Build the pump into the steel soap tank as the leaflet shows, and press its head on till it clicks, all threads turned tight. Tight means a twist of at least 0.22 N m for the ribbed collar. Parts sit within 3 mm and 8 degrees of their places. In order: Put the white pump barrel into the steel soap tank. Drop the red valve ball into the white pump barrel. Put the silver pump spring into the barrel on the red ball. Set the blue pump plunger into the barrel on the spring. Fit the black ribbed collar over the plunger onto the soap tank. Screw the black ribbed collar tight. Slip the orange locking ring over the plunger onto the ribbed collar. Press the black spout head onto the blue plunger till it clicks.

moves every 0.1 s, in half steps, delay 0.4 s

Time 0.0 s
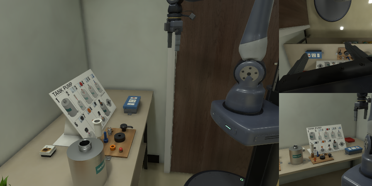C521 R537536484500600500516500401110e609463443

hold
B504502500
B515508500
B530516500
B541523500
B546526500
B543524500
B537520500
B525513500
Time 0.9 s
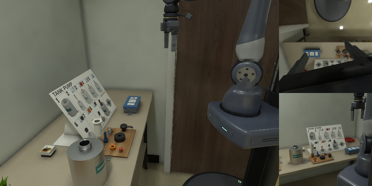C521 R530536479500600499516500401110e603463438

B511506500
hold
hold
hold
hold
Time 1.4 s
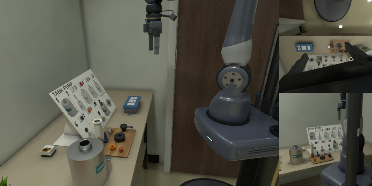C521 R512536465500600500516500401110e584463424

hold
hold
R489508492500500500460
R475516481500500500460
R455530466500500500460
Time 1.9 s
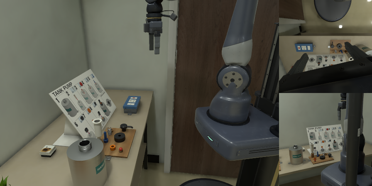C521 R513536465500600500516500401110e584463423

R440540457500500500460
R427548447500500500467
R422552443
R424552442
R422550443
R421552442
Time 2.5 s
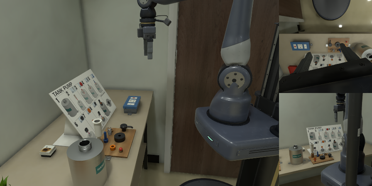C521 R504542458500600500516500401080e578464426

R422552443
R422552443
R422552443
R422552443
R422552443
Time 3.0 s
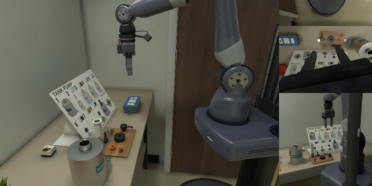C521 R482556442501600500516500401056e559468427

R427554444
R436556451
R453556466
R470554480
R487542490
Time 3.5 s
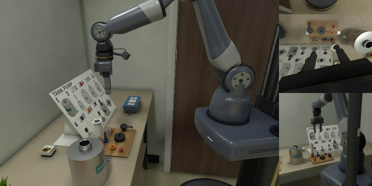C521 R461571426501600500516500401056e537478423

R498528496
R502512501
R502502501
hold
hold
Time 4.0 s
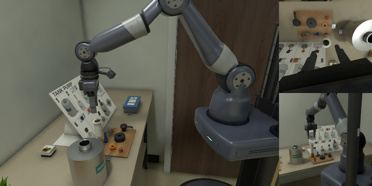C521 R449586417501600500516500401056e524488420

hold
hold
R503496502
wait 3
R504514501
R507528500
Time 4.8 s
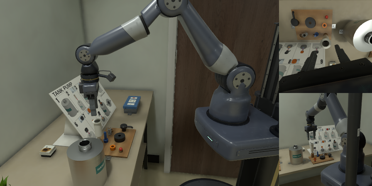C521 R449587417500600500516500401056e524489420

R508542499
R507546498
R506540499
R503526500
R503512500
hold
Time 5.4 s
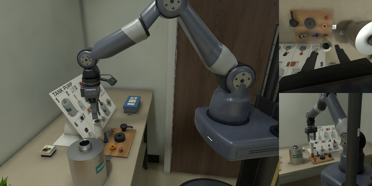C521 R450593417500600500516500401056e522490420

R502498501
hold
R502498501500500500480
hold
hold
hold
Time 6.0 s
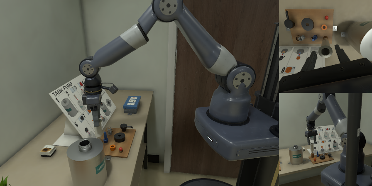C521 R451599417500600500516500401056e520493419

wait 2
R502496501
R502486501
R502468501
R502446501
R503428500
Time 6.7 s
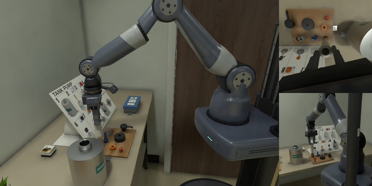C521 R451599417500600500516500401038e520493419

R502414494
R501406486
R500410467
R500416447
R499422432
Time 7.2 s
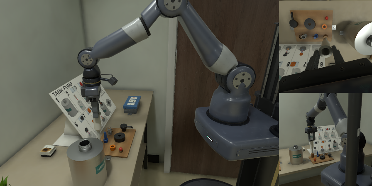C521 R451589417500600500516500401038e524489419

R500428427
R501440420
R498454413
R499474409
R502492416
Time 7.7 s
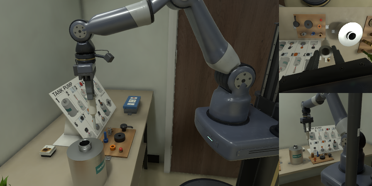C521 R451565406500600500516500401038e531483415

R503514434
R503532457
R502548481
R501556496
R502556504
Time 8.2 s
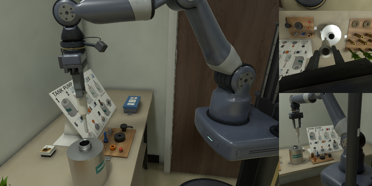C521 R450555385500600500516500401038e531485405

R503554502
R503542502
R502526501
R503512502
hold
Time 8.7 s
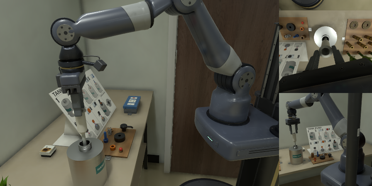C521 R451568377500600500516500401038e528488402

hold
hold
R500506503
R498514503
R499518502
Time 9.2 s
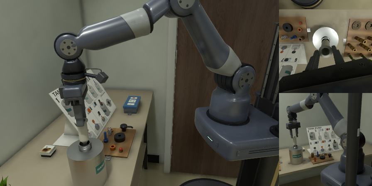C521 R451575377500600500516500401038e526489401

R502518501
R503524502
R503532502
R502542501
R502550501
R502546501
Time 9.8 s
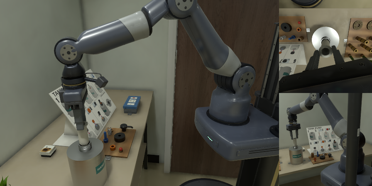C521 R450579377500600500516500401038e525491401

R503534502
R503524502
R502514501
R502508501
hold
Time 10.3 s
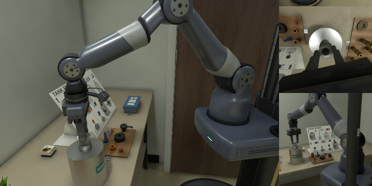C521 R450591377500600500516500401038e522495400

hold
hold
R503498502500500500513
hold
hold
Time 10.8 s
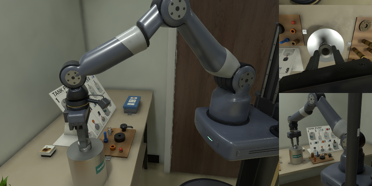C521 R450595377500600500516500401038e520496400

R502498501
R502490501
R503478502
R512470517
R527468541
R543476563
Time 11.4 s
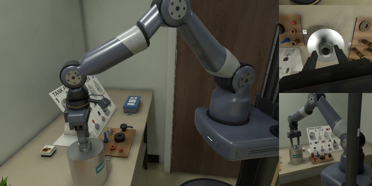C521 R450595377500600500516500401051e520496400

R555488577
R557506581
R557524581
R553542573
R546558565
